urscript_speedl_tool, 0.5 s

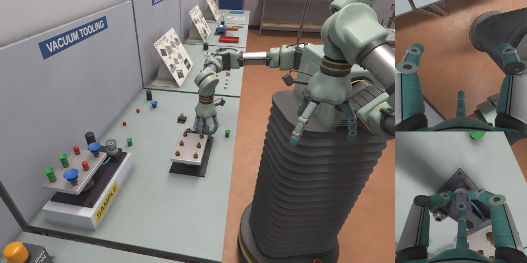R 37 638 913, 0 100 0, 9 0 -100, 29, tips 0 -22 145, 22 9 145, -17 13 145. L 294 355 520, 0 100 0, -10 0 100, 142, tips 0 82 147, 71 -41 147, -71 -41 147. Base. Camera 700, 0 57 82, 100 -1 0

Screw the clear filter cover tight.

speedl(in_tool([0.000, 0.002, 0.000, 0.00, 0.00, 0.13]), a=5) # right
rq_move(230) # right
set_thumb([0.002, -0.002, 0.003]) # right
set_index([-0.002, 0.003, 0.000]) # right
set_middle([0.000, -0.003, 0.000]) # right
speedl(in_tool([0.000, 0.000, 0.000, 0.00, 0.00, 0.00]), a=5) # left
rq_move(0) # left
set_thumb([0.000, 0.000, 0.000]) # left
set_index([0.000, 0.000, 0.000]) # left
set_middle([0.000, 0.000, 0.000]) # left
set_base([0.000, 0.000, 0.000])
